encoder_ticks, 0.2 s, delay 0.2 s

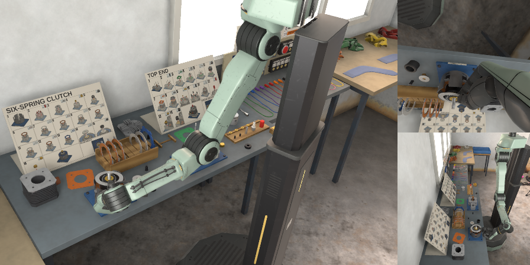R joints -74 25 63 -48 -99 -57, 402 388 111, 72 -69 -10, 13 28 -95, 0, tips 20 45 149, 23 60 150, 8 54 76, -13 52 68. Torso joints 704. Base. Camera -424 1201 1178, 41 -71 -58, -84 -54 8
1211,2334,2764,1502,922,1402,0,20,45,149,23,60,150,8,54,76,-13,52,68,704,0,0,2048

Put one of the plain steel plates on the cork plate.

1216,2331,2758,1534,945,1416,0,25,63,142,24,53,146,8,54,76,-13,52,68,704,0,0,2048
